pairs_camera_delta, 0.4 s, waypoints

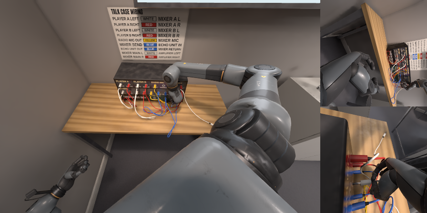R 84 -44 730, -28 27 92, 70 72 1, 0, tips 16 37 108, 24 52 109, 6 45 63, -14 43 56. L -380 290 558, 86 -49 14, 33 34 -88, 12, tips 17 -26 108, 26 -66 109, 6 -44 75, -13 -40 67. Base. Head -35 52. Camera 1443, 0 -61 -79

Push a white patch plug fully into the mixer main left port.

R: position x=+0 y=-13 z=+10 rotation rx=+0.1 ry=+0.0 rz=+0.0 thumb thumb_x=+3 thumb_y=+9 thumb_z=-3 index index_x=-1 index_y=-7 index_z=-4 middle middle_x=+0 middle_y=+0 middle_z=+0 ring ring_x=+0 ring_y=+0 ring_z=+0 | L: position x=+1 y=+0 z=+0 rotation rx=-0.2 ry=+0.0 rz=+0.0 grip=+1 thumb thumb_x=+0 thumb_y=+0 thumb_z=+0 index index_x=+0 index_y=-1 index_z=+0 middle middle_x=+0 middle_y=+0 middle_z=+0 ring ring_x=+0 ring_y=+0 ring_z=+0 | base forward=+0 left=+0 turn_left=+0.0
